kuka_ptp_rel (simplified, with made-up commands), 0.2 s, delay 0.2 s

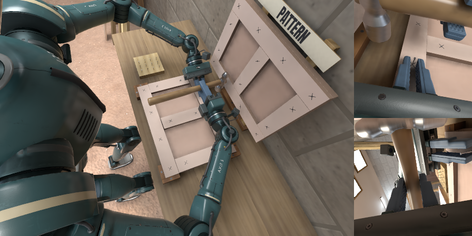R joints 53 29 -69 81 -27 42 -6, 493 55 130, 1 100 0, 0 0 -100, 23. L joints 71 40 -92 76 -37 49 -87, 523 73 45, 0 -86 -50, -100 0 0, 11. Torso joints 351. Base. Camera 253 -263 646, 19 39 -90, 94 -34 5

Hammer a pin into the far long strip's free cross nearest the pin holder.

R: GRIP(0.5)
L: PTP_REL {A1 0.00, A2 1.97, A3 0.62, A4 0.31, A5 0.26, A6 1.68, A7 -0.70}
L: GRIP(12.6)
